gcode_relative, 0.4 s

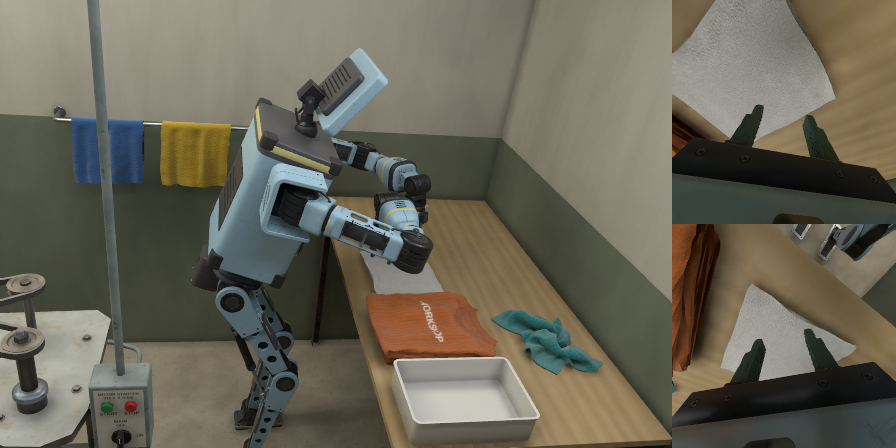R 364 -56 914, 7 6 -100, -71 70 -1, 55. L 505 68 912, 7 -6 -100, 70 71 1, 56. Base. Camera -169 -1777 1981, 18 86 -47, 98 -15 11

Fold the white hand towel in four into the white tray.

T1 G91 G1 X5.7 Y16.9 Z-5.1 A-0.2 B1.8 C-13.6 S59.8
T2 G91 G1 X22.0 Y-15.0 Z-4.5 A0.3 B1.7 C14.0 S56.1
